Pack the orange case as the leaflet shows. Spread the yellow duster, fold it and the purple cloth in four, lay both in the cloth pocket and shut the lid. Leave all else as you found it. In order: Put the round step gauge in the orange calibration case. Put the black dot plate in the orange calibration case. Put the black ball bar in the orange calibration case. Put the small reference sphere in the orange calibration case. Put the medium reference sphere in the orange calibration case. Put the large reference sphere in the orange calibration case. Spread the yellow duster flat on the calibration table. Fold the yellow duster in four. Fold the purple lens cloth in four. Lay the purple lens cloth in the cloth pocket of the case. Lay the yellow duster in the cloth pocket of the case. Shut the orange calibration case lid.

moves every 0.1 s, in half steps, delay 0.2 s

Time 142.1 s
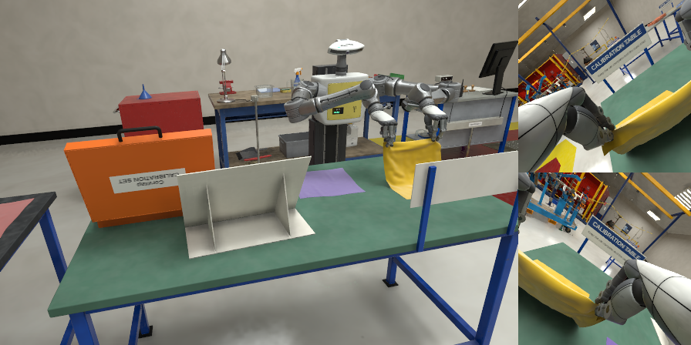C522 R633614596506597476521476405000t516537635i524551634m506550634r489546560e540583652 L685614607505597476479524595000t517459635i526447635m506448635r489454560e744580702

R482564581516500504500t504534486e484540510 L483564579517500503500t504468485e516522518
R482566581517500503500t504534486e484542510 L482566581517500503500t504468485e513528518
R482564581518500504500t504534486 L482562581517500503500t504468486e510530516
R482564581517500506500t504534486 L482564581517500503500t504468486e511528517
R483562576516500504500t504534486 L483564576516500504500t504468485
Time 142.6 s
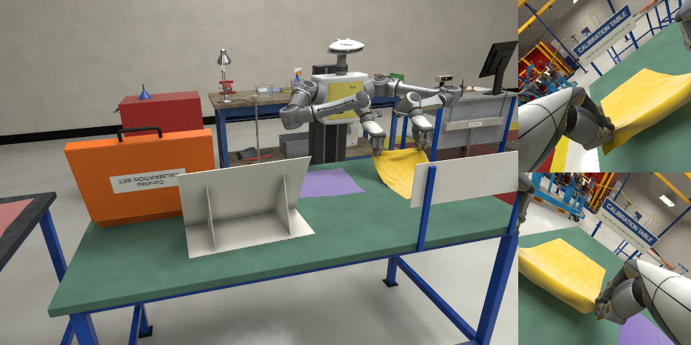C522 R627633618503600491522490403000t516537635i524551634m506550634r489546560e533594655 L680632630502599490478510597000t517459635i526447635m506448635r489454560e749588709

R486560568514500503500t504534486 L486560568514500503500t504468485
R489554557t504534486 L487556555510500501500t504468485
R490548544504500501500t504534486 L489550542t504468485
R492544534t504534486 L492544534503500500500t504468485
R493538527t504534486 L494538528t504468486
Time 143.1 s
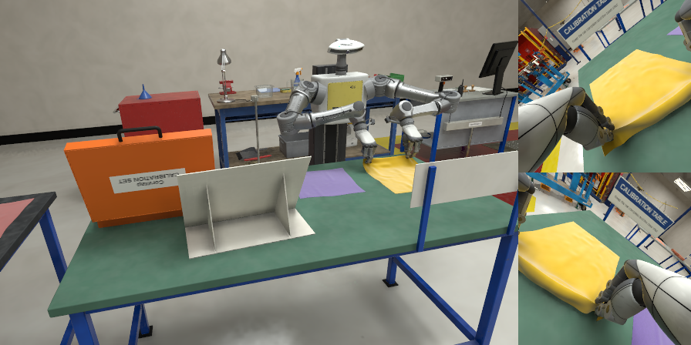C522 R624647634500600499522499402000t516537635i524551634m506550634r489546560e530601658 L677647645500600499478501598000t517459635i526447635m506448635r489454560e751596712

R496526518501500501500t504534486 L496526518t504468486
R499512510t504534486 L497512508t504468485
Rt504534486 L499506504t504468485
Rt504534486 Lt504469485
Rt504534486 Lt504469486
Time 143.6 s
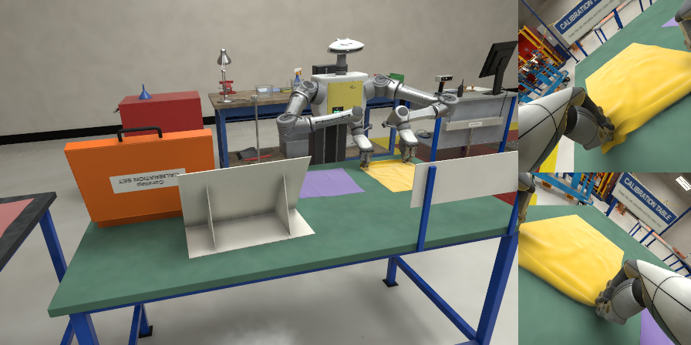C522 R623652637500600500522500402000t516537635i524550634m506550634r489546560e530604659 L676652649500600500478500598000t517459635i526447635m506448635r489454560e751600714

R499506504t503528489i498492497m499493495r500500501 L500506506t503475489i497510496m500508495r500500501
R497508506t500506497i502512503m501512501r500498505 L500508508t499497497i500491501m501489500r500502505
R496508510t497484499i504531502m501527502r500500507 L500508511t496522500i502470502m501472501r500501506
R496508510t497479500i501533501m502531502r500498509 L500506511t495528500i500470500m501468501r500503508
R494508509t496474500i501532499m501527500r500498507 L503506508t495528500i500467499m500472500r500502507
R496508504t498487499i498526497m501525498r500498504 L501506507t497516499i497476497m500483499r500501505
R493506504i498521496m500521498 L501504507t498510499i497482497m500489499
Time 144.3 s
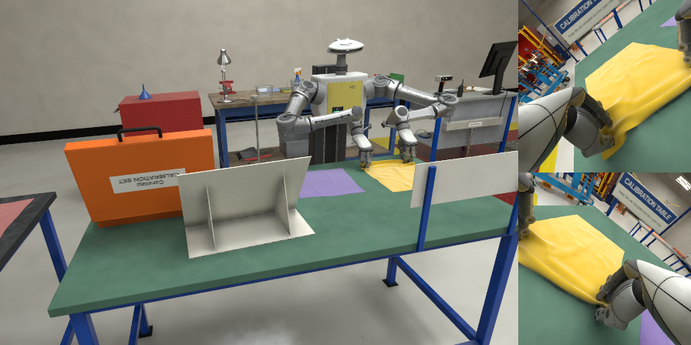C522 R623652639500600500522500402035t514522635i526573636m507575635r489545569e529604659 L676652651500600499478501598040t514479634i526424636m507420635r489456568e751600715

R494506506i498516497m500515499 L500504508t499509500i498489498m500493500
R493504507t500500501i500502501m500507501 L501502510t499508500i501502501
R493504510t500499501i501492503m500501501 L500502511t499508500i502507502m500497501
R493504510i501490503m500498502 L500502511t500496500m500500501
R493504510t499496501m499494502e494512506 L500502511t501487500i500507501m500505501r500500497
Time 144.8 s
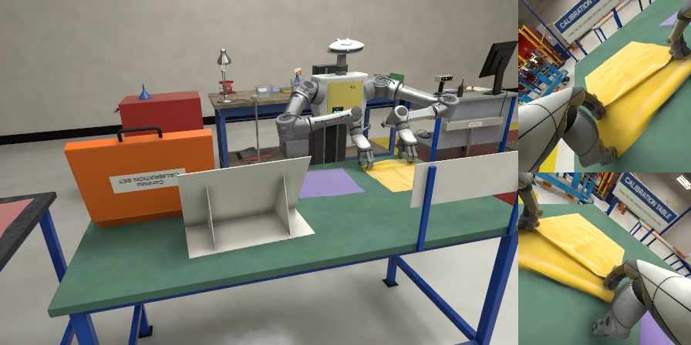C522 R622653641500600500522500402065t513517634i524597633m507599633r489543571e529604660 L676653653500600500478500598063t513486633i524405634m507408634r489457571e752601716

R493506510t499494501i501495501m499493502 L501504510t502477498i499509500m500510500
R493506510m499492501 L501504510t502477496i499511500m500512499r500500497
R493506510t499496500i501497500m499491501 L501504510t500486497m500509499r500500497
R493506510t499496500m500491501 L500504511t499497500i500507500m500505500r500500497
R493508510m500492501 L500504511t496522504i501498501m500495502r500500504e503494500
